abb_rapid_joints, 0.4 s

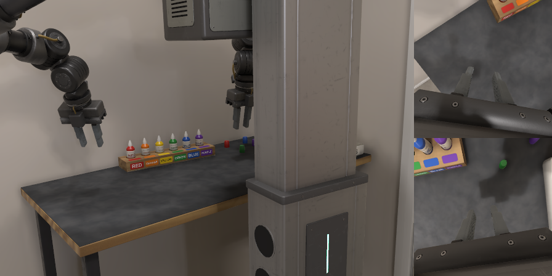R joints 78 32 -115 111 -59 -32 160, 455 -220 129, 21 1 -98, 7 -100 0, 30. L joints 53 55 -80 116 -55 -32 95, 449 276 147, 29 -24 -93, -63 -78 0, 38. Torso joints 871. Base. Camera -746 558 425, 86 -46 -23, -48 -87 -4
T_ROB_R: MoveAbsJ [77.7,32.4,-115.0,111.1,-59.3,-32.0,160.2], vmax, fine, tool0;
T_ROB_R: g_MoveTo 30.1;
T_ROB_L: MoveAbsJ [52.7,55.4,-79.6,116.1,-55.0,-31.6,94.8], vmax, fine, tool0;
T_ROB_L: g_MoveTo 37.8;
Set_torso [871.1];
Set_base [0.0,0.0,0.0];

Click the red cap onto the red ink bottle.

T_ROB_R: MoveAbsJ [77.7,32.4,-114.9,111.0,-59.3,-32.0,160.1], vmax, fine, tool0;
T_ROB_L: MoveAbsJ [52.7,55.3,-79.6,116.1,-55.1,-31.7,95.0], vmax, fine, tool0;
Set_base [0.2,0.0,11.0];
